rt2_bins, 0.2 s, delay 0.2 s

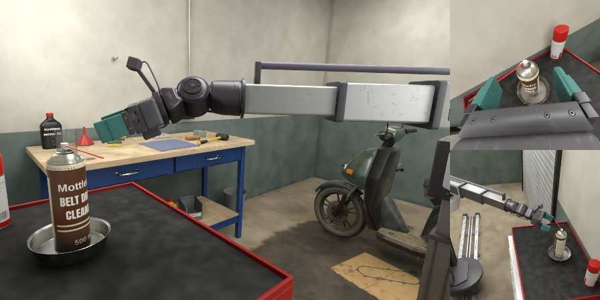R 745 -569 261, 85 -41 -34, -43 -90 0, 94. Camera 943 -9 339, -66 -72 -21, -74 67 3

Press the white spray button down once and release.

0 128 128 144 128 128 128 0
